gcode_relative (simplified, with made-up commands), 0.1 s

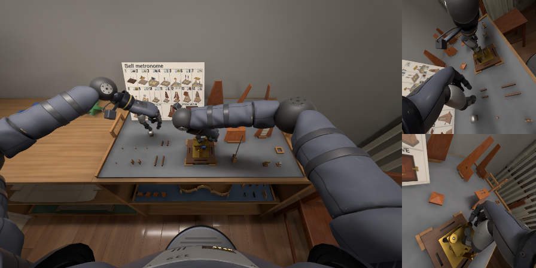R 519 -25 899, 0 0 -100, 50 -87 0, 9, tips 18 30 106, 18 64 108, 7 44 74, -10 40 65, -21 39 59. L 533 203 967, 0 0 -100, -26 96 0, 7, tips 15 -31 124, 15 -63 125, 6 -44 74, -10 -40 66, -21 -39 60. Base. Head 0 50. Camera 127 0 1409, 64 0 -77, 0 -100 0

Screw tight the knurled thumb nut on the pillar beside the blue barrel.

T1 G91 G1 X0.3 Y-0.3 Z-0.2 A0.0 B0.0 C4.0 S8.7
T2 G91 G1 X0.0 Y0.0 Z0.0 A0.0 B0.0 C0.0 S6.8
